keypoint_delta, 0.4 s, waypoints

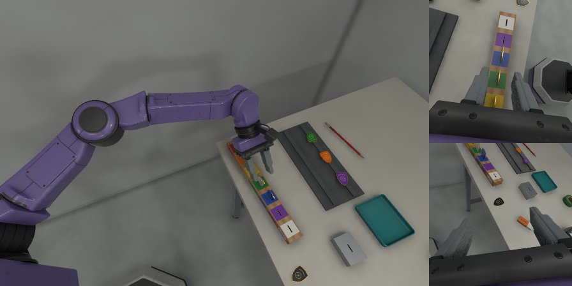R 121 539 -104, 27 59 76, 91 -42 1, 94. L 98 608 285, 28 79 -55, -89 0 -45, 40. Camera 700, -5 84 54, 100 6 0

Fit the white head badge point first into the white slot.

R500500500 L505537491498502503498502502
